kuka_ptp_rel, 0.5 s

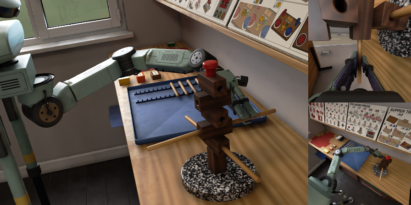R joints -26 101 86 88 41 35 -49, 771 -406 155, 7 -92 -38, -5 38 -92, 10. Torso joints 587. Base. Camera 384 -1121 564, 19 90 -39, 96 -26 -13

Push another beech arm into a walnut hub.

PTP_REL {A1 -0.10, A2 0.32, A3 0.13, A4 0.39, A5 -0.15, A6 -0.21, A7 -0.69}
GRIP(0.4)
